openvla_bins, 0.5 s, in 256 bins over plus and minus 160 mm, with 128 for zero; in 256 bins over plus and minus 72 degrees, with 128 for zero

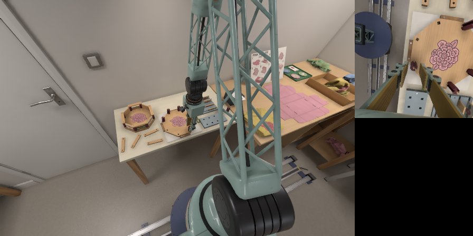R 89 52 893, 0 63 78, -37 -72 59, 36. Camera 807, 0 -63 -78

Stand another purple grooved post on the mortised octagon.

187 75 135 128 144 149 58
